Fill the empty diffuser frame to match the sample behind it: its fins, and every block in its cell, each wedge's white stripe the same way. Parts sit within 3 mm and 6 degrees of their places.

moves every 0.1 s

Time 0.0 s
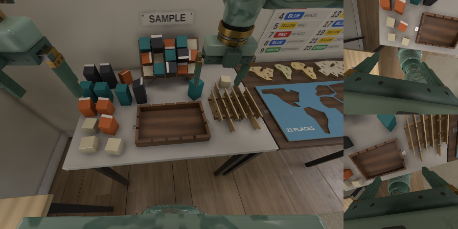C555 R533571328500600500600500500110e596510294 L437552299501600500600499500110e374519269

hold
R505508504 L498508500
R513521511500499500460 L494522500500499500460
R521535518500498500460 L489536501500497500460
R526544522500497500460 L487544502500496500481
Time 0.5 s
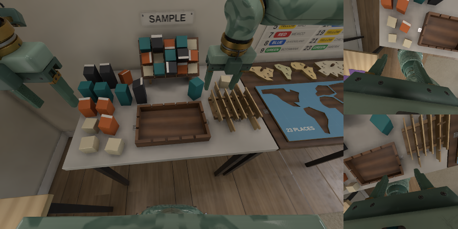C555 R539582333500600500600500502070e598515294 L434564299501600500600499503062e372524267

R530549524500497500460 L486548502500497500500
R531549525501498500460 L485550501500497500500
R530549525501498500483 L485550501501496500500
R530550525501497500500 L485550502501496500500
R527544523 L485549502500497500500
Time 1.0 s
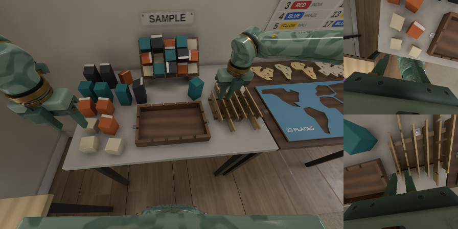C555 R555609347499600500600501507021e601530296 L426591301501600499600499509062e367536260

R523536518501498500500 L485549501500497500500
R514524512 L487544501501497501500
R505512505 L489536501501497501500
R501504501 L493523501
L497509500
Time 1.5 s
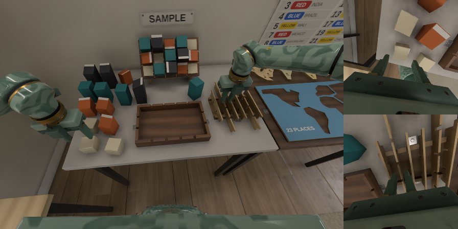C555 R560618351499600500600501509021e600537296 L421610302500600500599500514062e366542256

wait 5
R500499499
hold
L500499499
R500499500
hold
R499501500 L500499500
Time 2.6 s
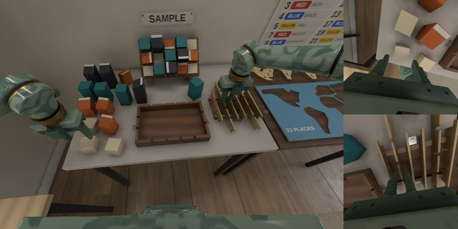C555 R560618351499600501600501509021e600537296 L421610302500600500599500514062e366542256

R499511500
R499519501
R499518500
R500512500
R500506500
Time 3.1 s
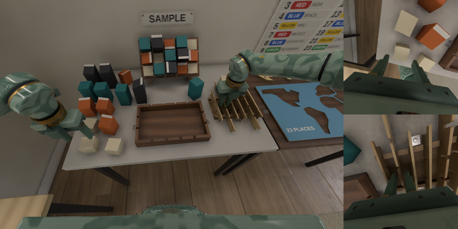C555 R560625352499600500600501509021e598541297 L421610302500600500599500514062e366542256

R500502499500500500479
hold
hold
hold
R500496500
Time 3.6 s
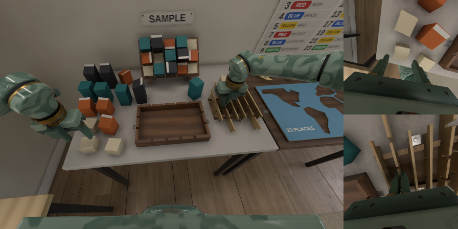C555 R560626352499600500600501509004e598542297 L421610302500600500599500514062e366542256

R500481500
R497467498500502500500
R484460491500512500500
R470464484500523500500
R457476478500532500500
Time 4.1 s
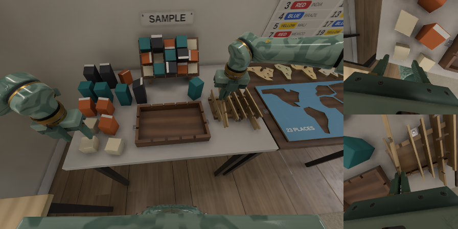C555 R551609347500600501599501485004e600533297 L421610302500600500599500514062e366542256

R449490474499537500500
R446498472499540500500
R445501472500541501500
R446502473500540501500
R447503473500540501500
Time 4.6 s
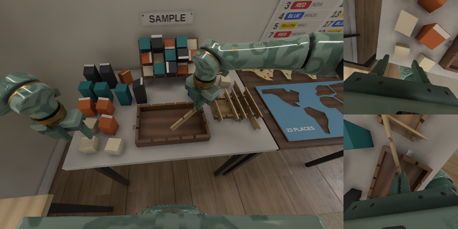C555 R522609333500600500563500422004e587535303 L421610302500600500599500514062e366542256

R446503472500541501500
R449503473500539501500
R458506478501532501500
R470509484500523500500
R484508492500513500500
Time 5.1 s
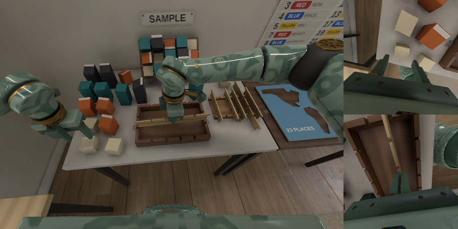C555 R501612322500600501513501401004e570542307 L421610302500600500599500514062e366542256

R495504498
hold
hold
R501500500
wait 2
R500500499
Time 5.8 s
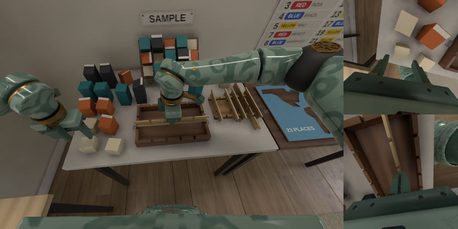C555 R500613322500600501509501400004e569543307 L421610302500600500599500514062e366542256

R500504500
R500509500
R501512500
R501514500
R500518500
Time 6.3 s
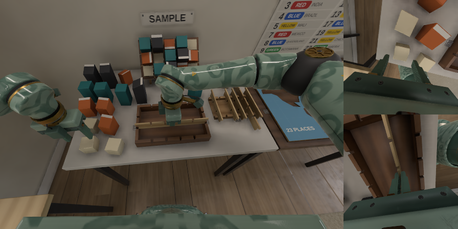C555 R500618322500600501509501400004e568546307 L421610302500600500599500514062e366542256

R500520500
R500517499
R500511500
R500505500
hold
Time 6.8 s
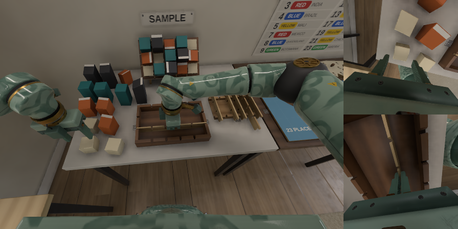C555 R500626322500600501509501400004e567551306 L421610302500600500599500514062e366542256

hold
R500501499500500500517
hold
hold
hold
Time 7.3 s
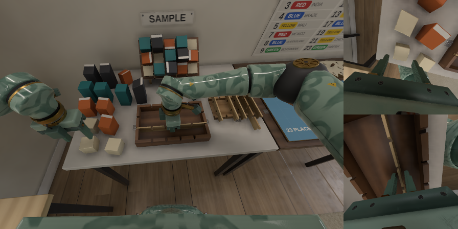C555 R500626322500600501509501400021e567551306 L421610302500600500599500514062e366542256

R502490500500501500500
R505474502500502500500
R518467507500509500500
R538472514500520500500
R553483519500528501500
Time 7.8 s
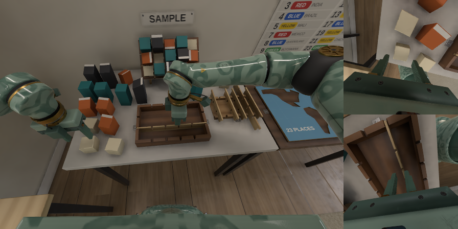C555 R508615325500600501494501400021e576544306 L421610302500600500599500514062e366542256

R560492522500531500500
R561499522499531500500
R560502522499531500500
R560502522500531500500
R560502523500531499500
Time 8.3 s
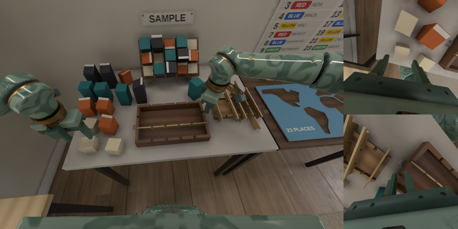C555 R540614337499600501440500420021e599544297 L421610302500600500599500514062e366542256

R561502522500532499500
R561502522500532500500
R561502522500532500500
R560502522500531499500
R554503520501528499500
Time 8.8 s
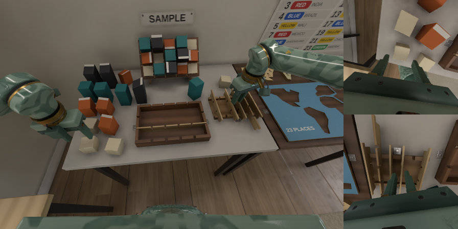C555 R573615349499600500405499468021e610545289 L421610302500600500599500514062e365542256

R544504517501523500500
R528505511500515500500
R512505505
R502503501501501499500
R499501500
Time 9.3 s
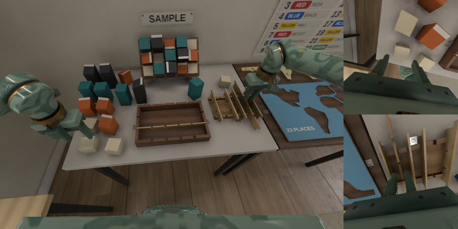C555 R586618354499600501400499491021e612547287 L421610302500600500599500514062e366542256

hold
hold
hold
R499510499
R499520499
R500520500
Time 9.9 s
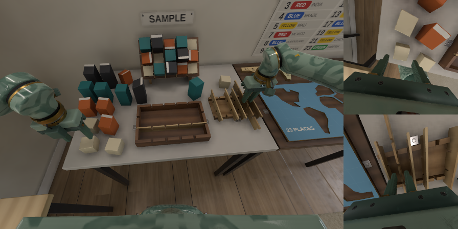C555 R586622354499600501400499491021e611549288 L421610302500600500599500514062e366542256

R500513500
R500507499
R500502499500500500479
R500500500
hold
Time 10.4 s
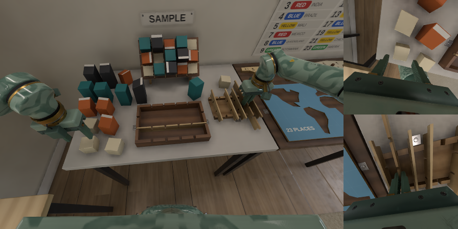C555 R586626354499600501400499491004e610551288 L421610302500600500599500514062e366542256

hold
R500497500
R499482499
R497465499500499500500
R490452497500495500500
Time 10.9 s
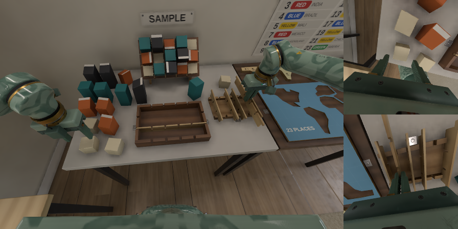C555 R585616354499600502401500490004e611547287 L421610302500600500599500514062e366542256

R481447495499490500500
R466453492499483499500
R453465489499476500500
R444479487499471500500
R440491486499469500500
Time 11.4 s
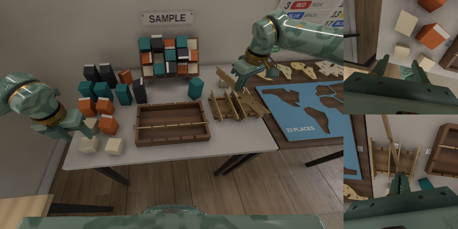C555 R562597349500600501413500451004e608536291 L421610302500600500599500514062e366542256

R439500486500468500500
R439505487500468501500
R438509486500469501500
R439511486500469500500
R439511487500469500500
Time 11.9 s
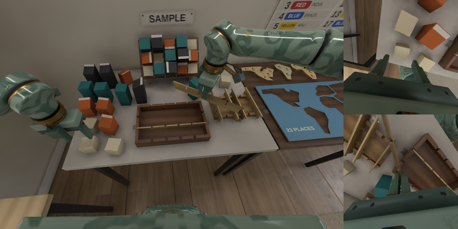C555 R530602342500600501455501411004e591537301 L421610302500600500599500514062e366542256

R440511487500469501500
R440513487500469501500
R443514487500470500500
R454517490500476500500e461513505
R468520493501484501500
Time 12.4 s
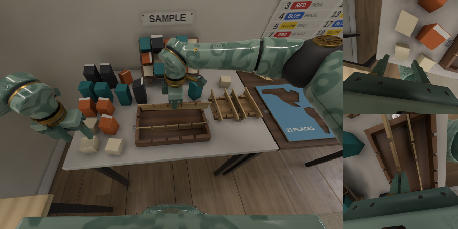C555 R501610336501600500505500400004e567541307 L421610302500600500599500514062e366542256

R485515496501493501500
R496508499500498501500
hold
hold
hold
R501505500
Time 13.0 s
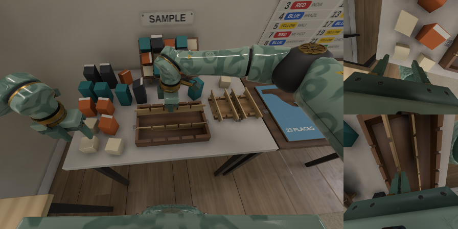C555 R498613335499600500509500400004e564544307 L421610302500600500599500514062e366542256

R501510500
R501513500
R500514500
R500517499
R500519499
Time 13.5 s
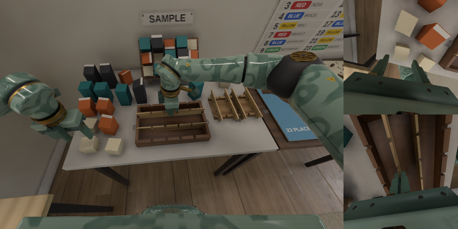C555 R499621335500600500509500400004e563548307 L421610302500600500599500514062e366542256

R500517500
R500512500
hold
R500501499
hold
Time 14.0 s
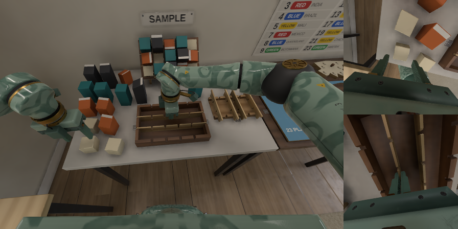C555 R499626336499600501509501400004e562552306 L421610302500600500599500514062e366542256

hold
R500501499500500500517
hold
hold
R501499500
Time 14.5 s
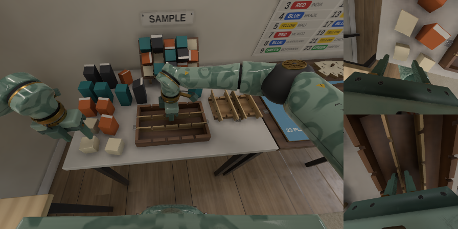C555 R499627335499600501509501400021e562552306 L421610302500600500599500514062e366542256

R502491500500501500500
R504477501500503500500
R512468503500510500500
R526466507499522500500
R536474510499531500500
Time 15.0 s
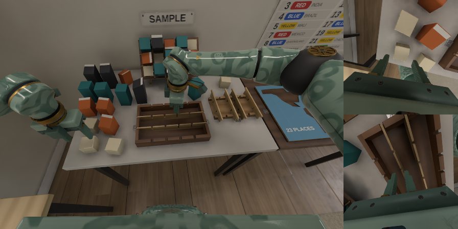C555 R506613338499600500486500401021e569545307 L421610302500600500599500514062e366542256

R542486512500535500500
R544496512500537500500
R544502512500538500500
R543505512500538500500
R544507513500538499500
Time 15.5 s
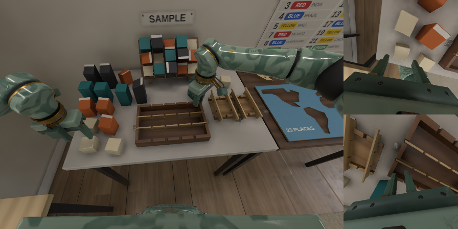C555 R530613344499600501425500433021e586545303 L421610302500600500599500514062e366542256

R544507513500537499500
R543508512500537500500
R540507511500534500500
R533505509500528500500
R522504506500519500500
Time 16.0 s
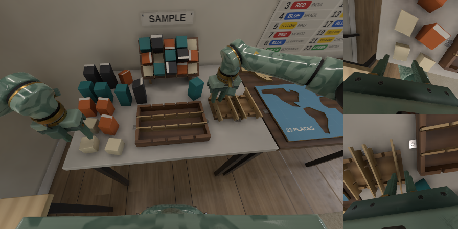C555 R550617350499600501401499488021e597549297 L421610302500600500599500514062e366542256

R509504503
R502503500
R500502499500500499500
R500500500
hold
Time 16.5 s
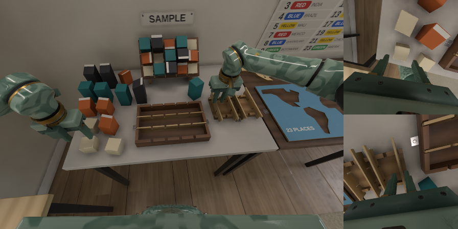C555 R551618351500600501400500492021e598550297 L421610302500600500599500514062e366542256

hold
R499510499
R499520499
R500520499
R500513500
